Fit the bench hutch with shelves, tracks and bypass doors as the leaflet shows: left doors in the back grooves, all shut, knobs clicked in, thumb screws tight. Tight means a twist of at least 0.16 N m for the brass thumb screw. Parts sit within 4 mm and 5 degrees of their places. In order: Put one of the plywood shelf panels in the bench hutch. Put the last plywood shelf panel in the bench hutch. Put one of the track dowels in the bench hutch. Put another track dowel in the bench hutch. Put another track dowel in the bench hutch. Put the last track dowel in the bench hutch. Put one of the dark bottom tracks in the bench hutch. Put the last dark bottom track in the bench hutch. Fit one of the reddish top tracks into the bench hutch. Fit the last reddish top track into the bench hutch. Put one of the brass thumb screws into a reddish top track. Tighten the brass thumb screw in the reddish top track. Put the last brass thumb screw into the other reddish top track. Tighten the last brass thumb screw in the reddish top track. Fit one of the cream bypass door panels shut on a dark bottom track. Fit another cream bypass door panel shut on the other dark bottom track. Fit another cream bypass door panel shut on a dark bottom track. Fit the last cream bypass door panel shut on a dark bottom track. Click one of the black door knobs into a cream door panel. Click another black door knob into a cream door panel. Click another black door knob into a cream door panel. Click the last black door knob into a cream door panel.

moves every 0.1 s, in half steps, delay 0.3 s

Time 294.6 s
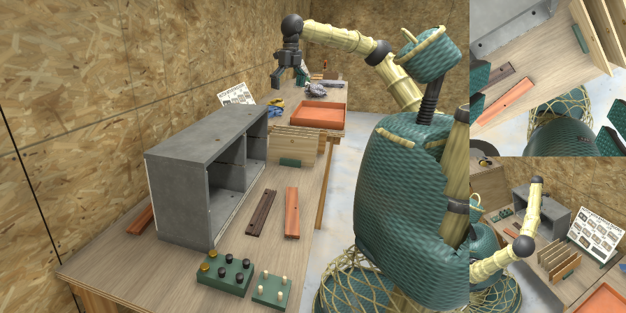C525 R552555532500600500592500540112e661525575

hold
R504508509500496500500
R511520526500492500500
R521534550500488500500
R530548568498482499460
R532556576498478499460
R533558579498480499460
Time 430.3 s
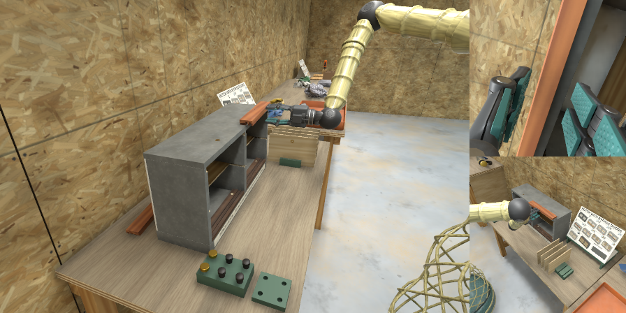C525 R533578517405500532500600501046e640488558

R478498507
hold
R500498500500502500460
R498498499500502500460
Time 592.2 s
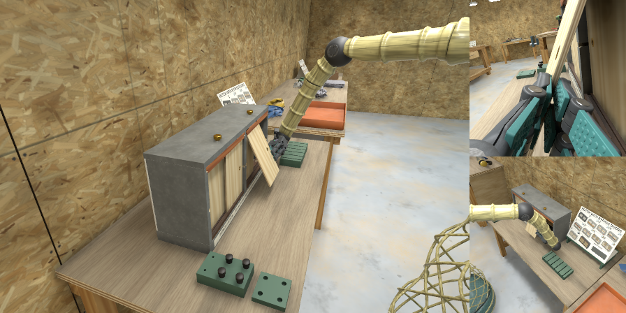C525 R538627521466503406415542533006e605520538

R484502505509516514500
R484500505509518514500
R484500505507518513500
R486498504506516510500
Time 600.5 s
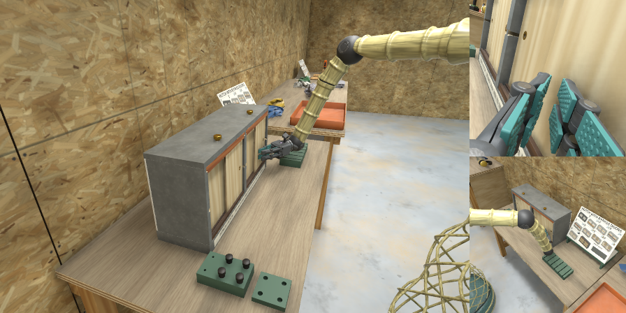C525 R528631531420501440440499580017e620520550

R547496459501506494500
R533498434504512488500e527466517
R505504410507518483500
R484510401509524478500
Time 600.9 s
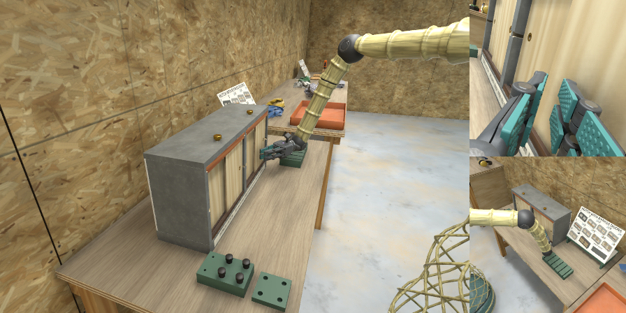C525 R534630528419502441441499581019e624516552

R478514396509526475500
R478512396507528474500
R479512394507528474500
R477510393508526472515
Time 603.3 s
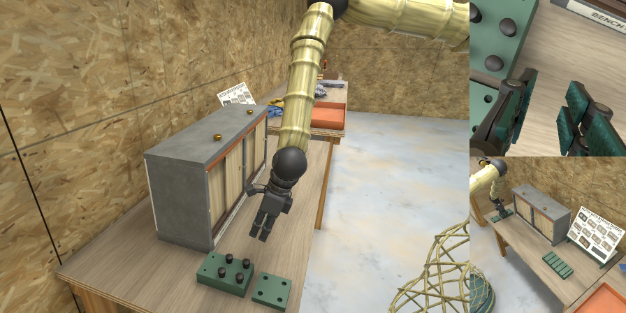C525 R512633399478597506531501595034e562487464

R480508474494502486500
R493504492
hold
hold
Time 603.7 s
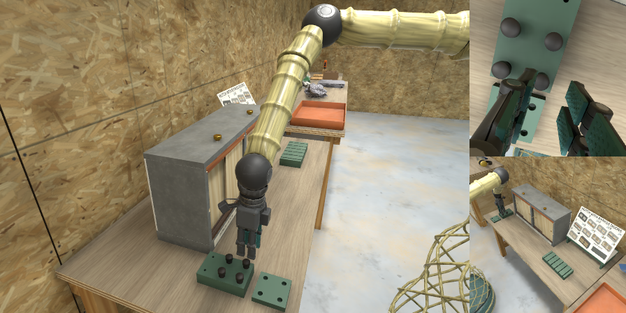C525 R504636386500600500536500593034e560503462

R500500500500500500500
R500502500
R500516500
R499534502
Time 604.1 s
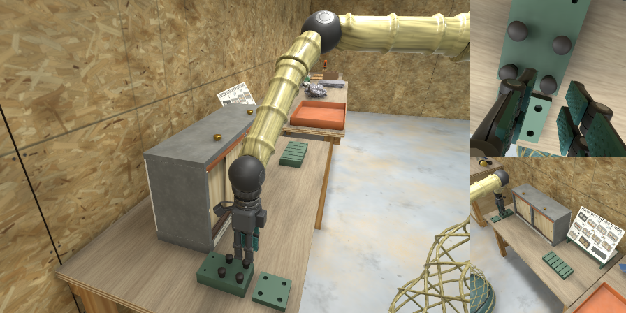C525 R504636386500600500536500593034e560503462

R499546502
R499544502
R503530499
hold
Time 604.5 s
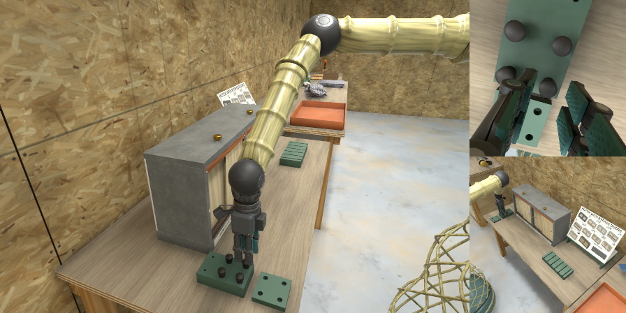C525 R503641386500600500536500593034e560508461

hold
R500498500500502500466
hold
hold
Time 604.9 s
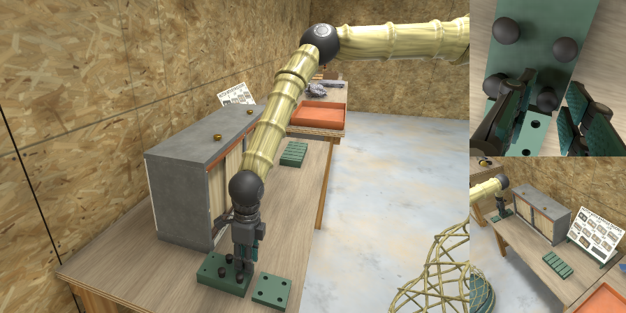C525 R504646386500600500536500593034e560511460

hold
R500500500
hold
hold
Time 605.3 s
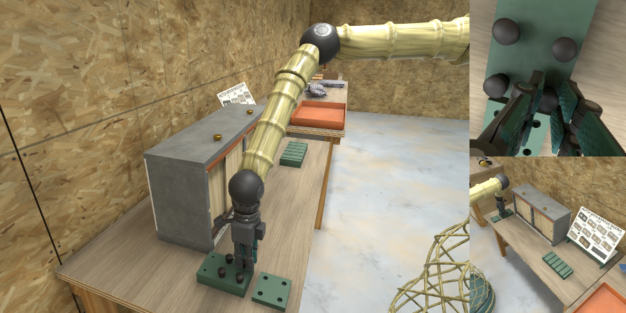C525 R503646386500600499537500593018e560511460

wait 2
R499476502501500503500
R500454504501504507500
R496446512501510516500
R497456519501518523500e506416494
R494462520501522528500e505414478
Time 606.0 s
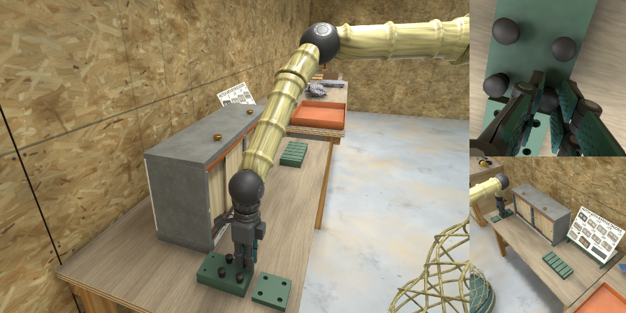C525 R503643387499600500537501593018e560506461

R492466519500522530500e508420477
R492470519498522530500e509432480
R491474520495522531500e507450483
R491480520493522530500e507468499
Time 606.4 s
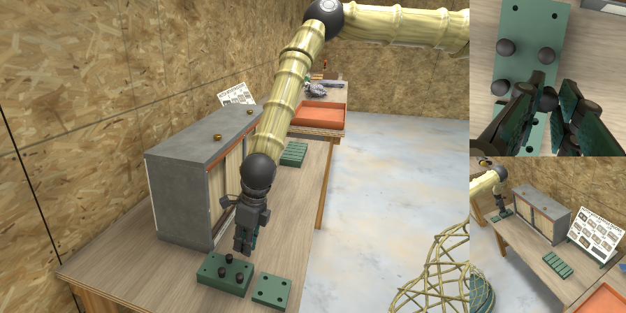C525 R502633390481598501549508587018e561489458

R492484519491522529500e505492521
R491486518489522530500e504512543
R492490516489520530500e504530556
R491492518487520529500
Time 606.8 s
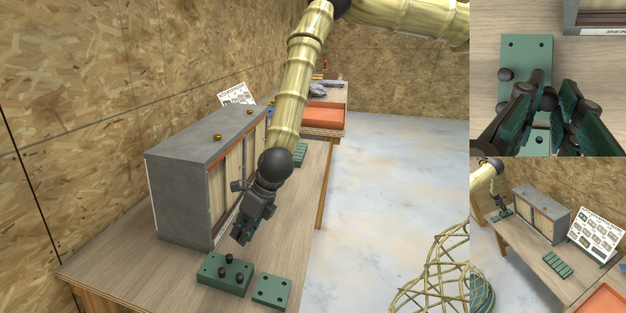C525 R500628395459591502558524578018e563481459

R492492516486522531500
R493494517486520531500
R495496518488520532500
R493496517488520532500
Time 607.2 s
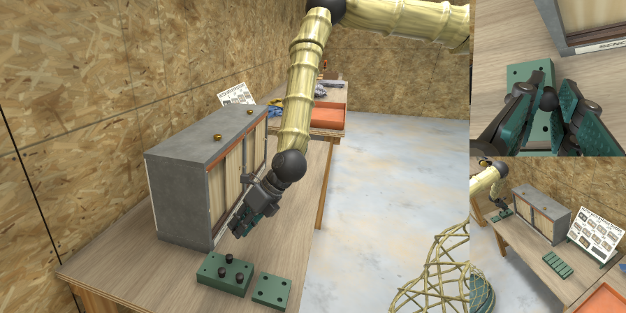C525 R498626399441581502562543565018e564489471

R495496518488520532500
R493496517488520532500
R495496518489520533500
R493496517489520533500
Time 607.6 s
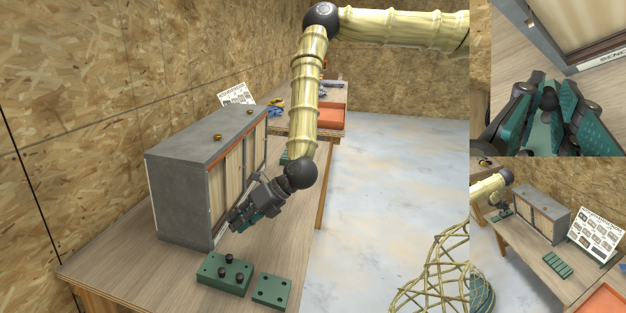C525 R497625402425566505559563551018e565500479

R494494515488520532500
R493494514488518532500
R492494516488518532500
R491494518488520532500
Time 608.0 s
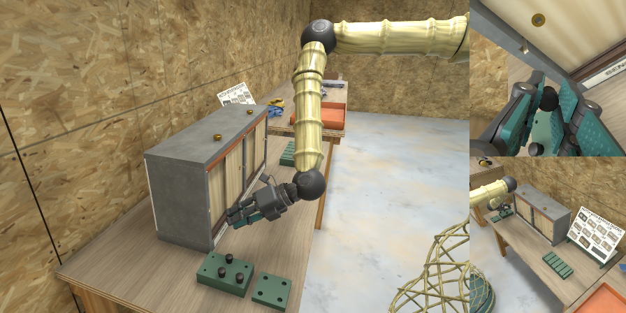C525 R496624405413548511549579537018e565512482

R489494517486520531500
R488494514486518531500
R487494516486518531500
R487494516486520531500
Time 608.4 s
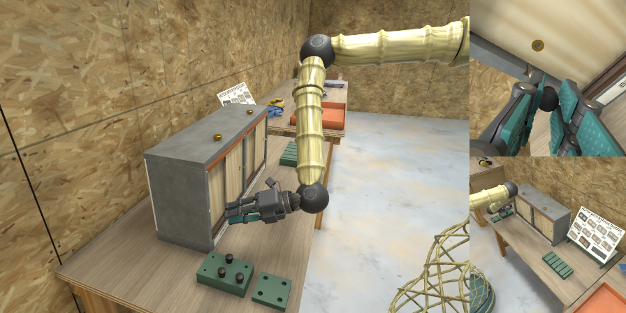C525 R494622409406529519533592522018e566522482

R485494515486518531500
R486496513488516527500
R490496511491514522500
R496498507
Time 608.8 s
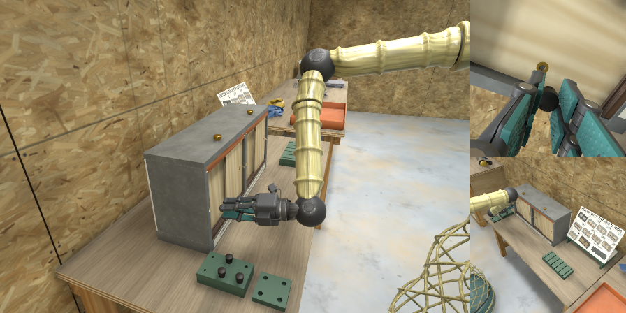C525 R491620412405510529513599508018e567532479

R499500502498502504500
hold
hold
hold
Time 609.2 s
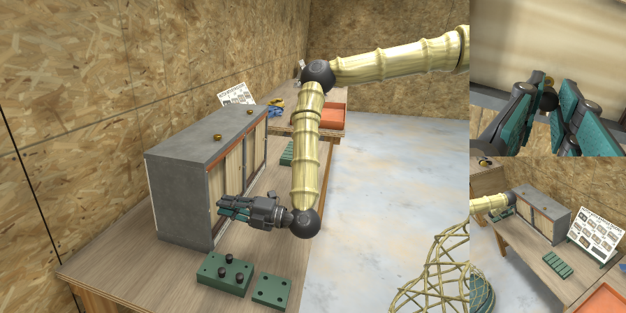C525 R489620413407500536501600501018e567537477

hold
hold
R500500500
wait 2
R500500500
hold
R491500504e503506504
R476498512
R469498515
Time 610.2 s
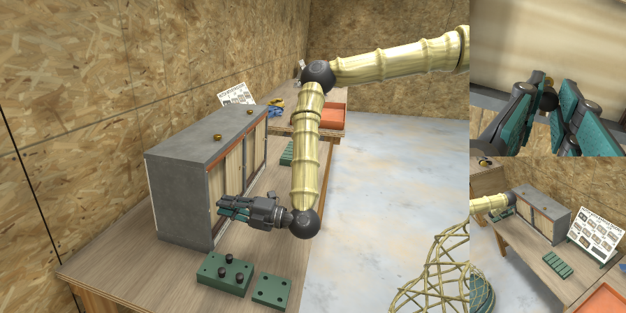C525 R489620413407500536500600501018e567537477

R473498513500500500500
R479500509
R483498507
hold
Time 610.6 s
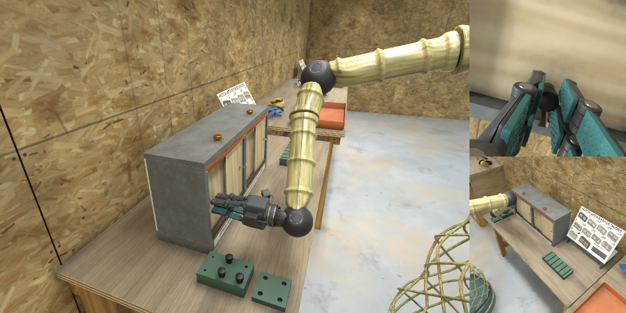C525 R483620416407500536500600501018e567537478

R499500502
R505500498
R512500495
R514500496
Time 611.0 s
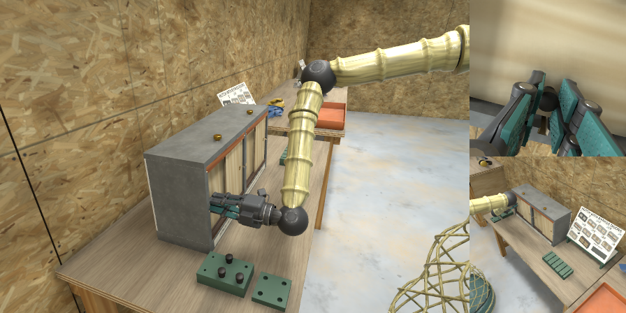C525 R482619417407500536500600501018e567537478

R509500496500502500500
hold
hold
R498500499
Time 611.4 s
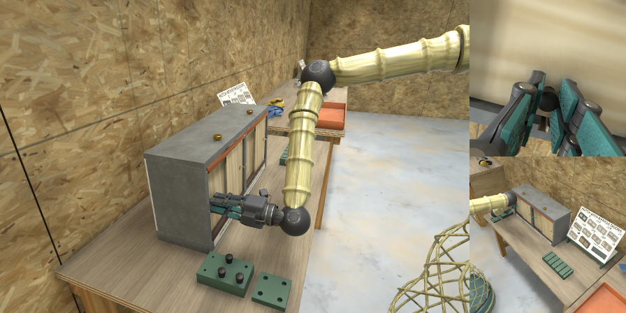C525 R483619416407499536500600501018e567537478

R491500500
hold
R496500500500500500514
hold
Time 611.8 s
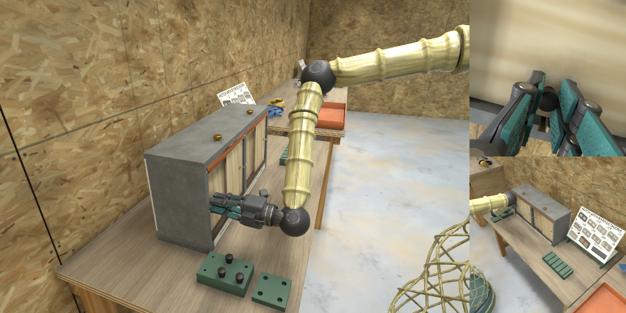C525 R482619416407499537500600501018e567537478

hold
hold
R504498497
R523498492
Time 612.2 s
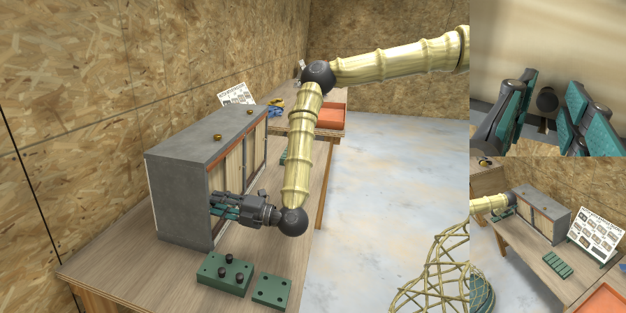C525 R482620416407500537500600501032e567537477

R542500481
R546506468497500492500
R539510460493500483500
R522514455489500474500
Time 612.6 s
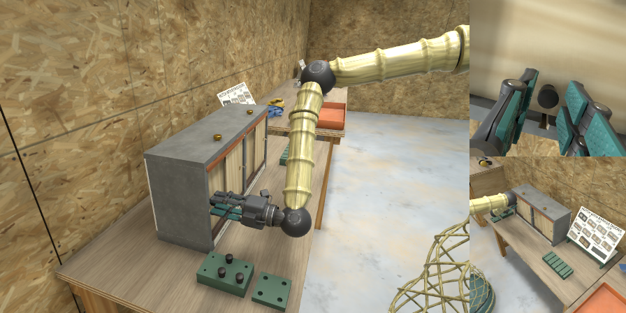C525 R486620414407500536500600501032e567537478

R509518453487502468500
R502518454486502466500
R502518454486500466500
R503516456486500466500
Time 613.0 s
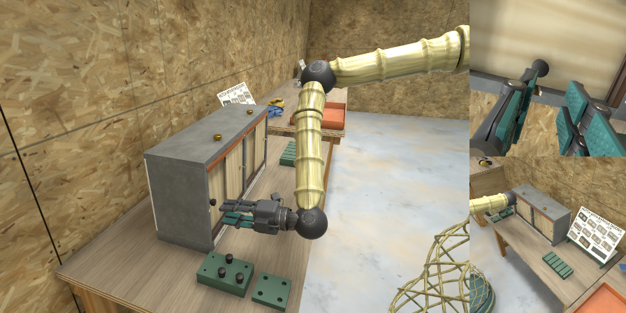C525 R492623405409519537518598494032e567537476

R506514458485500465500
R506512463485500465500e502500505
R504512466487498464500
R505512469487498464500
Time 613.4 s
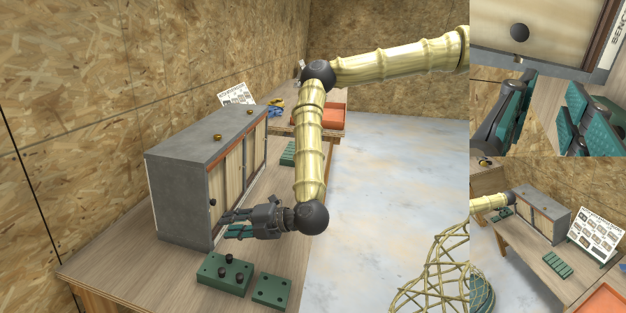C525 R493626396417545534542590484032e566536475

R507508470485500465500
R508506472485500465500
R507506474485500465500
R508508477486500466500
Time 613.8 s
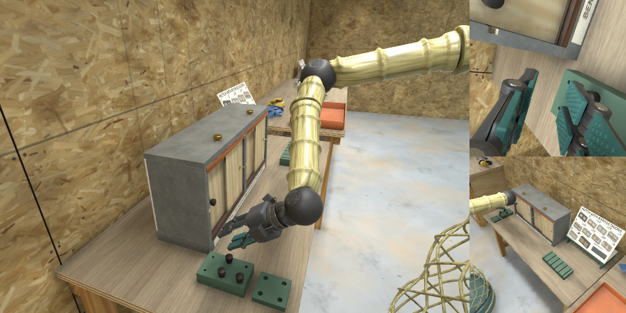C525 R494629389432568528563574476032e566536475

R508508477486500466500
R509508475485500465500e503514499
R508508477485500465500
R509512480485500465500
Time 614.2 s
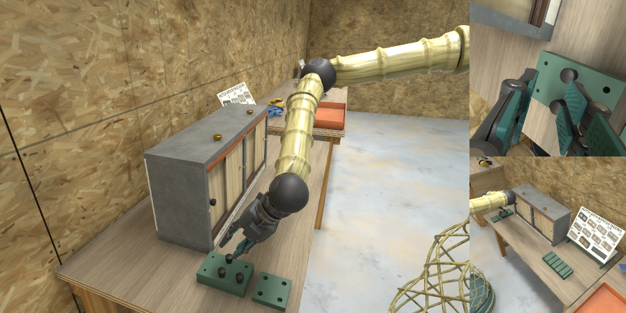C525 R496631383452585521580552469032e566536475

R508512477486500466500
R508514477486500466500
R508516477484500467500
R508516481486500470500
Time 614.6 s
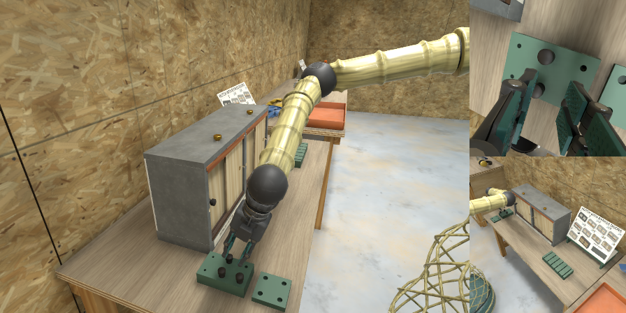C525 R498633379476596511590526465032e566539473

R507512483490498477500
R504506488493498487500
hold
hold
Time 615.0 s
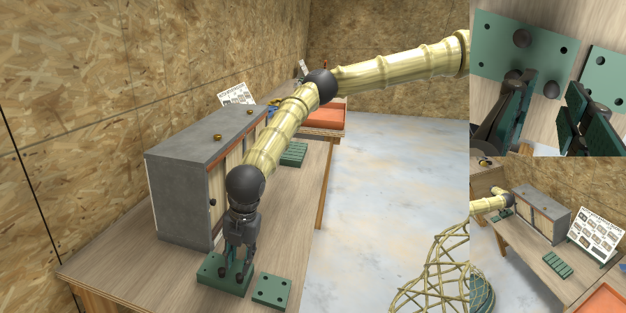C525 R499636374498600501593503464032e566544469

hold
hold
hold
R500518500500502500500
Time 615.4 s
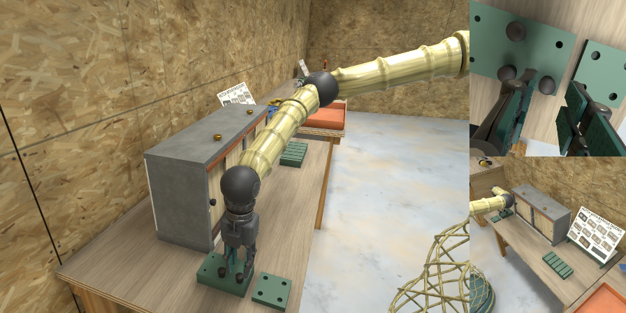C525 R499636374499600500593500464032e566545468

R500538500
R500548500
R498542499e507528488
R501526498
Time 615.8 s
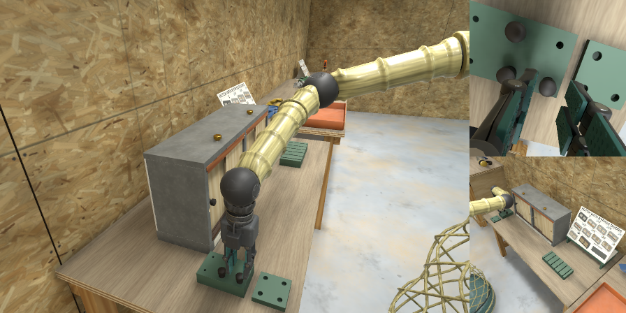C525 R499640374500600500593500463032e567547467

hold
hold
R500500500500500500468
hold
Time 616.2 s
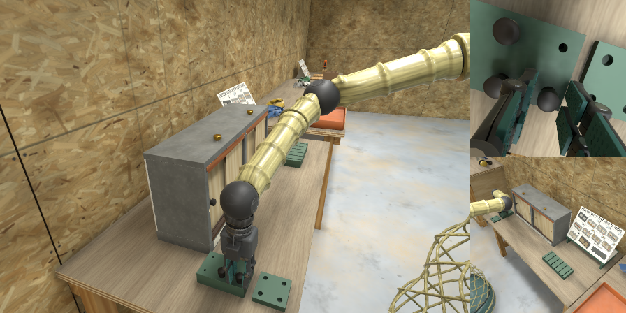C525 R499646374500600500593500463032e568551466

hold
hold
hold
hold
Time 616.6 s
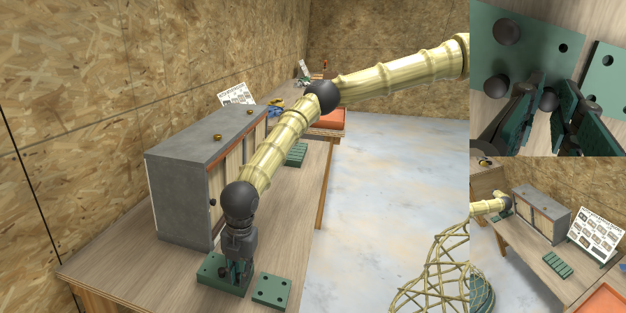C525 R499646374500600500593500463018e568551466

R502478501502500501500
R503458506503500504500
R511452531506500514500
R519460558511498526500
R523464571513498532500e513460582
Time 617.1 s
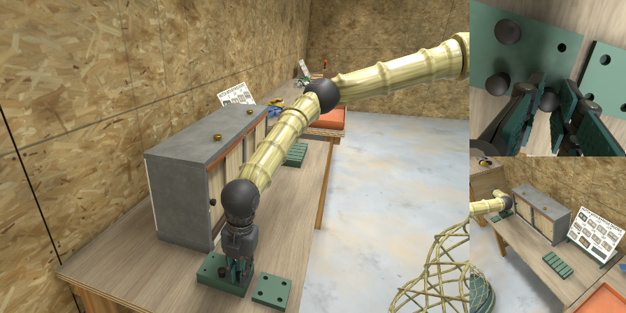C525 R499642374498600501593502463018e567548468

R521468572513500532500e515464574
R518474573514502533500e518468568
R516478572514500533500e519472562
R513482575514500533500e521476559
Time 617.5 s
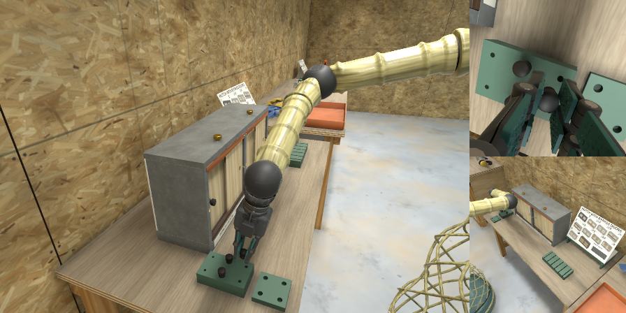C525 R504634388476597509590525465018e570539484

R511484578514500533500e524480558
R511488578514500533500e526488554
R507490576514500534500e527496551
R505492575514500534500
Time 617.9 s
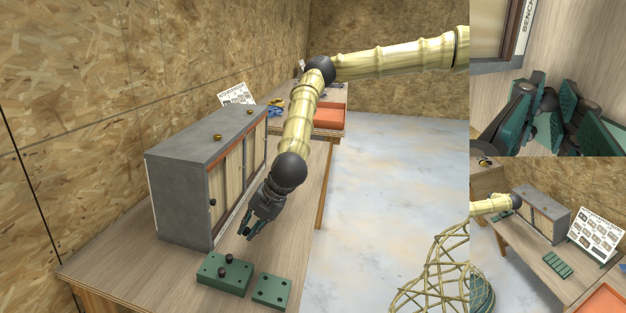C525 R506630404453587518581550469018e574534498

R507494576514500533500
R506494574514500533500
R506492574514500534500
R507490572514500534500
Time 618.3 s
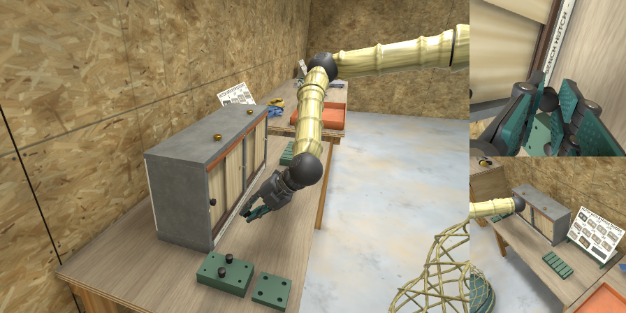C525 R508628421434570526566571476018e580533508

R510490571514502534500e529514536
R510490571514502534500e530516534
R509490573514502534500e529514531
R509486573514502534500e527508530
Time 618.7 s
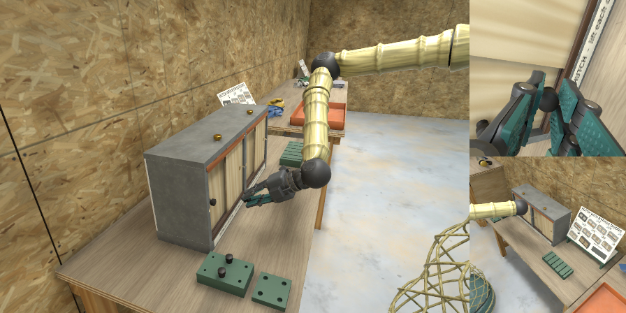C525 R509626437419549531546587483018e586534517

R513486575515502535500e528514528
R513486579516502533500
R513488579514500533500
R511488569512500529500
